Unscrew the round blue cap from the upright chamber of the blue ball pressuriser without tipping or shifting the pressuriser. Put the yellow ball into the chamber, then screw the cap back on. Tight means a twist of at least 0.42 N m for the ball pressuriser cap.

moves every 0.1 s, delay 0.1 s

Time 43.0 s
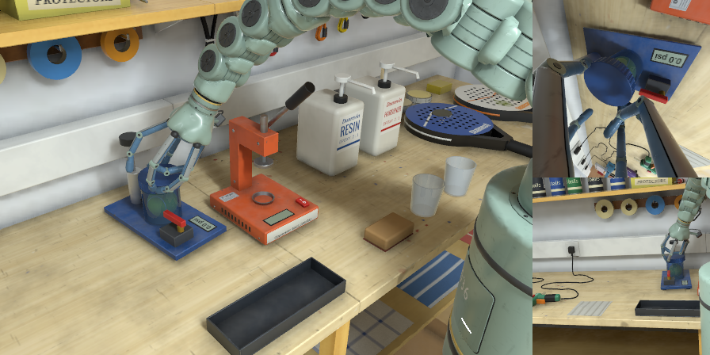C530 R445631467450586497506500400060t500410689i467511644m505507692r494508692l438480692e522532448

R500509500
R501509500
R501508499
R500507499500501500500
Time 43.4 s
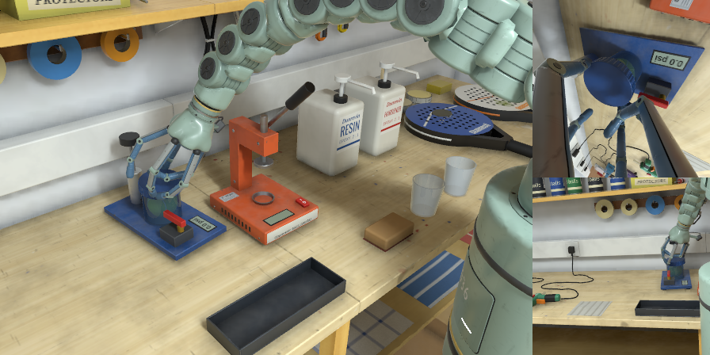C530 R445634467450586497506500400060t500410689i467511644m505507692r494508692l438480692e521534448

R498505499500505500500
R496502498500511500500
R494501498500518499500
R491501499500523499500
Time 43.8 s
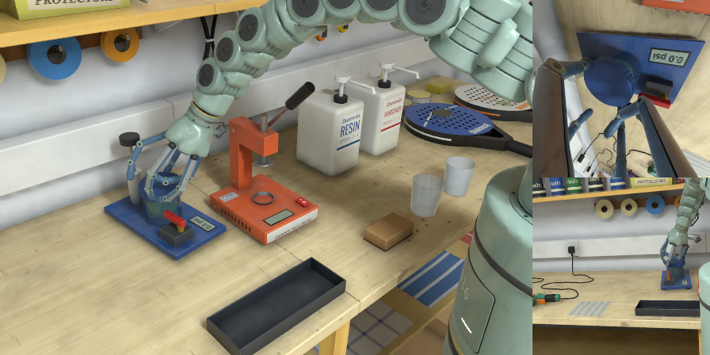C530 R444635467450586503495500400060t500410689i467511644m505507692r494508692l438480692e520535446

R490501499500525500500
R491502500500525500500
R491502501500526500500
R491502501500526500500
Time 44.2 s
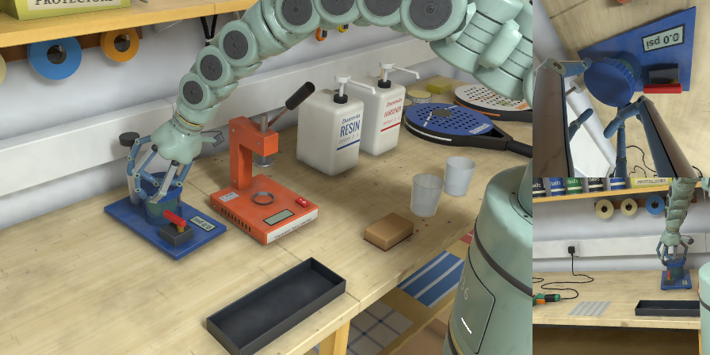C530 R440635468454587519460500408060t500410689i467511644m505507692r494508692l438480692e515534437

R491502502500526500500
R491502503500526500500
R491502504501526500500
R492502505501525500500
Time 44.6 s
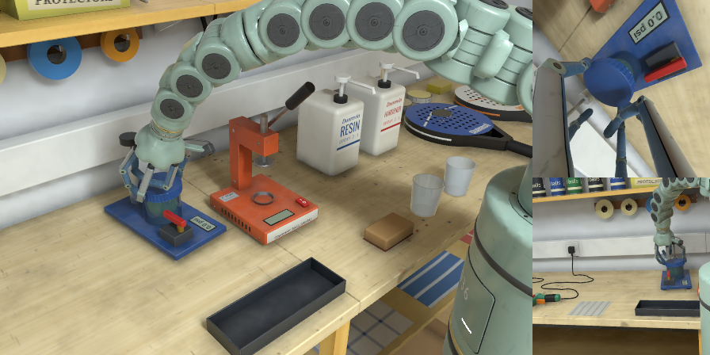C530 R437635470465587535430500429060t500410689i467511644m505507692r494508692l438480692e508539429

R494501505501521501500
R496502504501516501500
hold
R500502501500503500500
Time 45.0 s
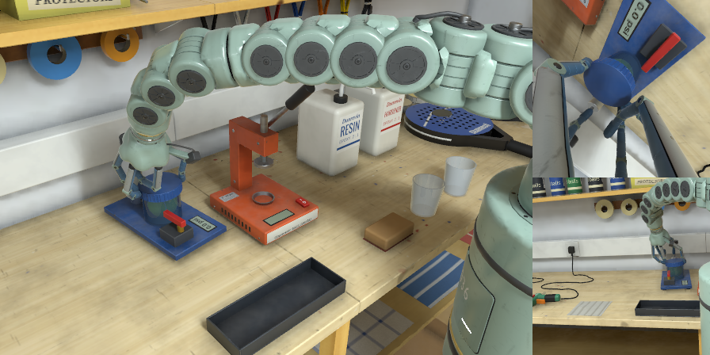C530 R435635472475587544413500451060t500410689i467511644m505507692r494508692l438480692e502550424

hold
hold
Rt500494500m506509500r495507500
Rt500497501m505507499r494508499
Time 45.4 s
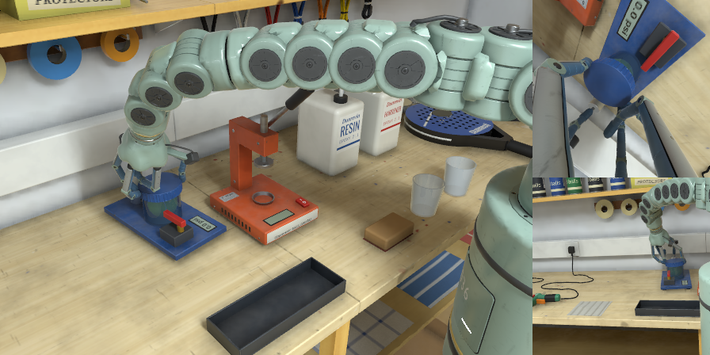C530 R435635472476587544413500451062t500409689i467511644m506508691r493509692l438480692e502550424

Rt500498502m505507499r495507499
Rt500496501m505507500r496505500
Rt500492499m502502501r500500501
Rt500491498m500500501r501498501
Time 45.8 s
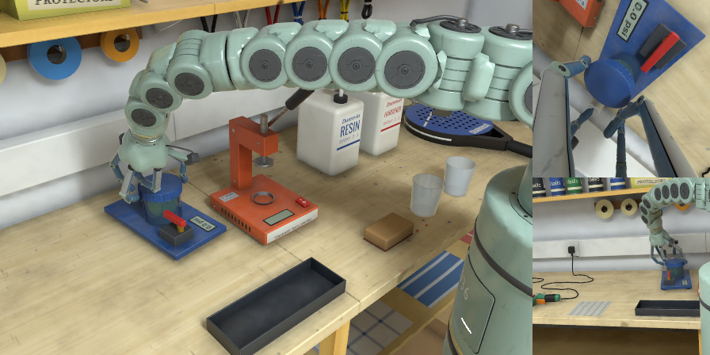C530 R435636472476587544413500451080t500402690i467511644m512517691r488517691l438480692e502550424

Rt500494499
hold
Rt500500501
Rt500501501
Rt500502501
hold
R500500500500499500500
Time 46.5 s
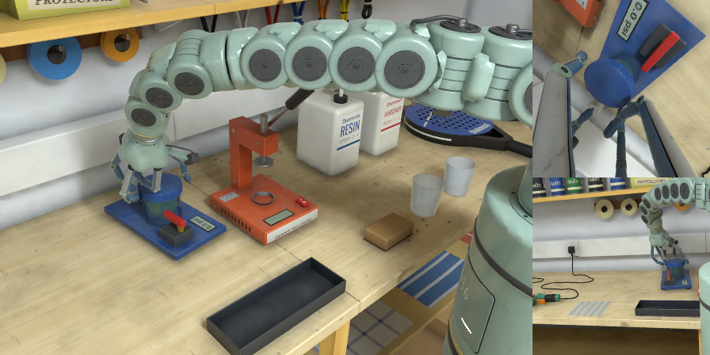C530 R435635472476587544413500451080t500398690i467511644m511515691r489514692l438480692e502550424

R501500497500492500500
R502500494500484500500
R508500493500475500500
R511499493499469500500
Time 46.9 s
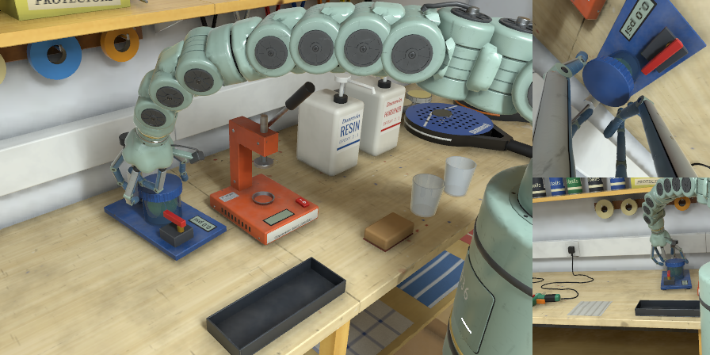C530 R435636470469586540422500438080t500398690i467511644m511515691r490514692l438480692e504546425

R514499495499467499500e526480524
R513499498499468499500e526489528
R513500501499469500500e527496530
R512499501498469500500e527502535
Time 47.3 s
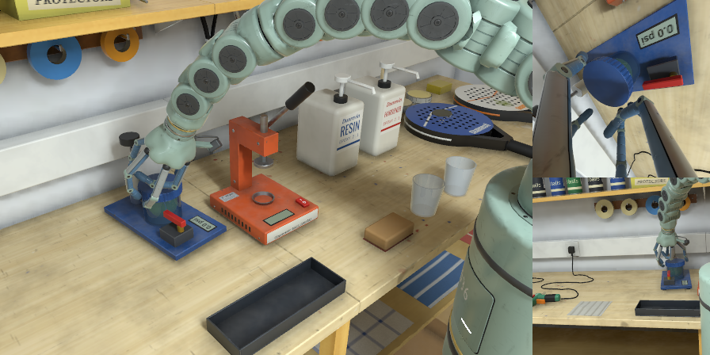C530 R440635467455587523458502409080t500398690i467511644m511515691r490514692l438480692e513537433

R512501501498470500500
R509501501498473500500
R506500501498478500500
R503499502498487501500
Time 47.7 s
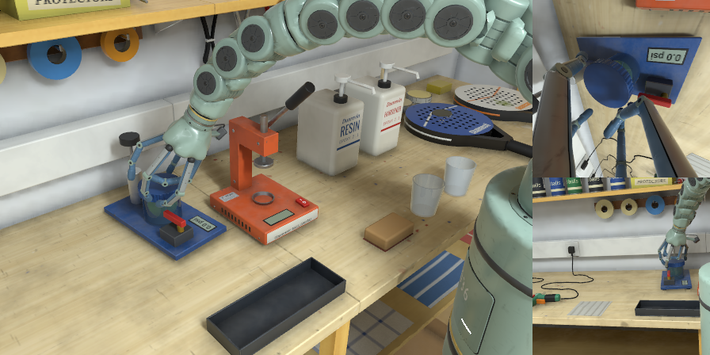C530 R445635467451587503498502400080t500398690i467511644m511515691r490514692l438480692e525540448

R500499501
hold
hold
hold
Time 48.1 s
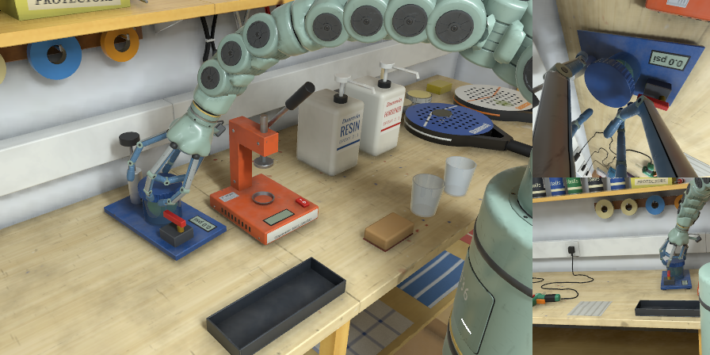C530 R445635467450587499503501400080t500398690i467511644m511515691r490514692l438480692e526541450

hold
R500501499
hold
R500500499
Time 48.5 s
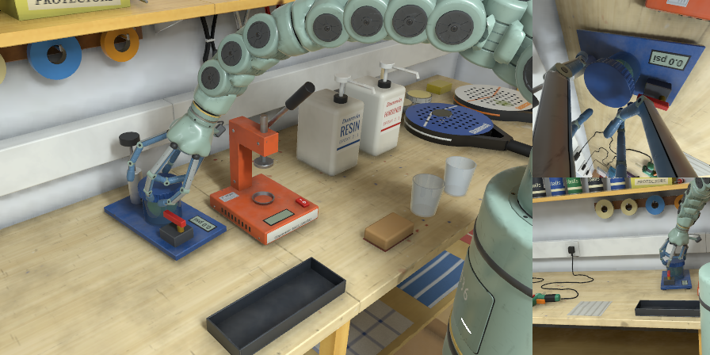C530 R445635467450587499503500400080t500398690i467511644m511515691r490514692l438480692e526541451

R500500499
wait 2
Rt500514502m492489498r509488497
hold
Rt500514501m491488497r508489497
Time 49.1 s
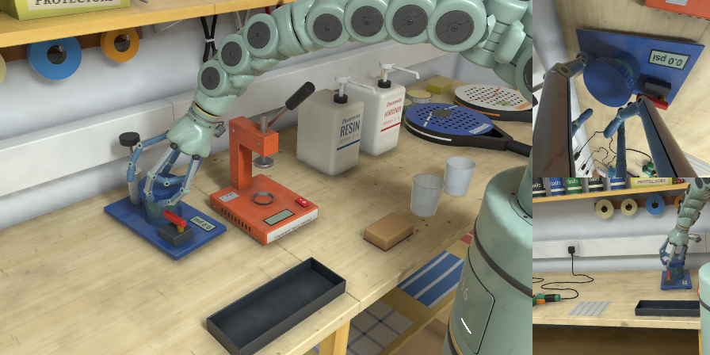C530 R445635467450587499503500400073t500402691i467511644m509513691r492512691l438480692e526541450

Rt500516501m492489496r508489496
Rt500519502m490486494r511485493
Rt500525503m489484492r512484491
Rt500532504m488484491
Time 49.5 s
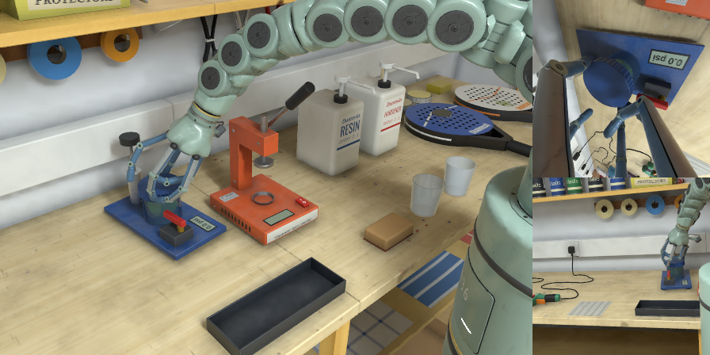C530 R445635467450587498503500400059t500408689i467511644m505507691r496506691l438480692e526541451

Rt500534504r512484491
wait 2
R498499499500504500500
R496500498500510500500
R493500498501517500500
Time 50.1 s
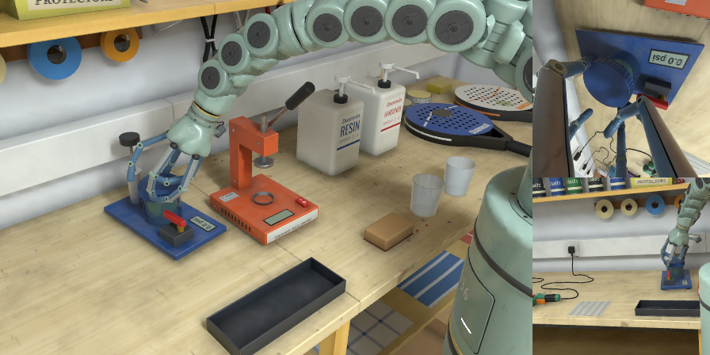C530 R444635467450587500499499400059t500409690i467511644m505507691r495506691l438480692e525540449

R492500498501522500500
R491500498501524499500
R490500499501525499500
R490501499501525499500
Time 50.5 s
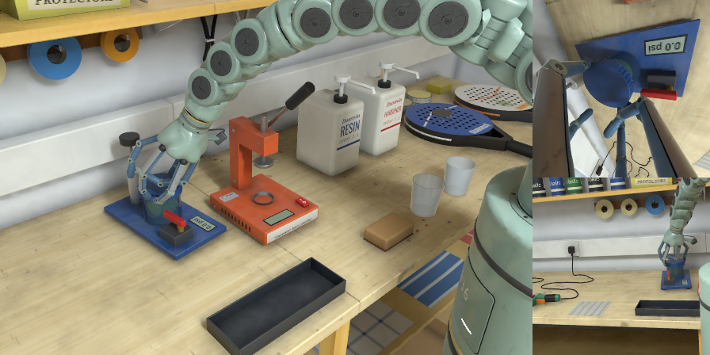C530 R442635467452587513473499404059t500409690i467511644m505507691r495507692l438480692e519537440

R491501500501525500500
R491501501501525500500
R490500502501525500500
R491501503501525500500
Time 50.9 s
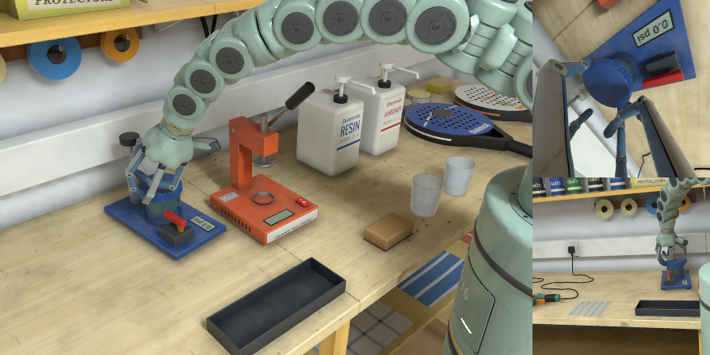C530 R438635468460587528441499419059t500409689i467511644m505507691r495506691l438480692e512539432

R491501504502525500500
R493501504502521500500
R495501503501515501500
R498500502501508501500
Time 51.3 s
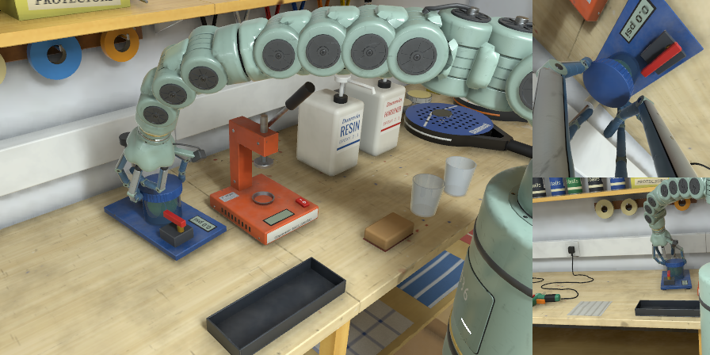C530 R436636471472587540418500443059t500409689i467511644m505507691r495506691l438480692e505548428

hold
hold
Rt500495500m505507500r494509500
Rt500499502m506508499r495507499
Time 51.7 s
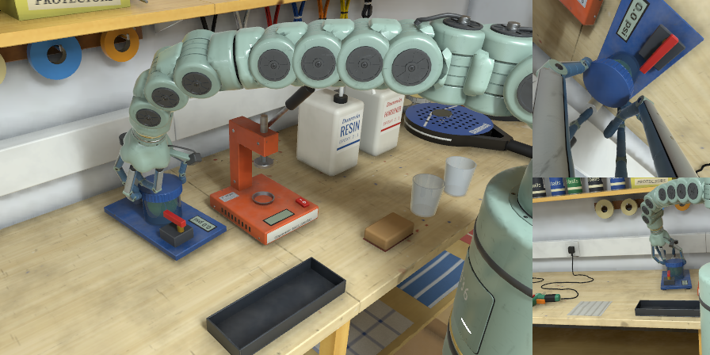C530 R435636471474587542414499448059t500409690i467511644m505507691r495507692l438480692e504550427

Rt500501503m505507499r495507499
Rt500499502m504505500r495507500
Rt500494500m500500501r498502501
Rt500488497m499498501r500500501
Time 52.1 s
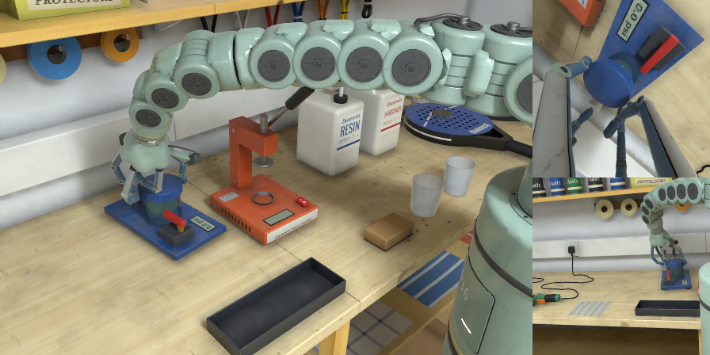C530 R435636471474587543414500449076t500405692i467511644m511515690r488516691l438480692e504551426

Rt500486496
Rt500493498
Rt500502501m500501500
Rt500506502
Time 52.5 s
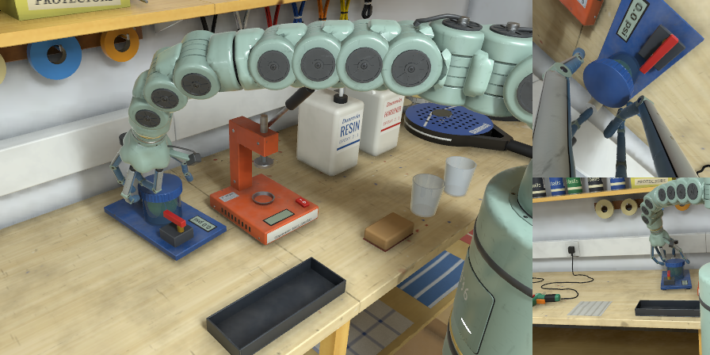C530 R435636471474587543414500449083t500392688i467511644m510513691r489515691l438480692e504551426

hold
Rt500502501
hold
Rt500501500
R500500501
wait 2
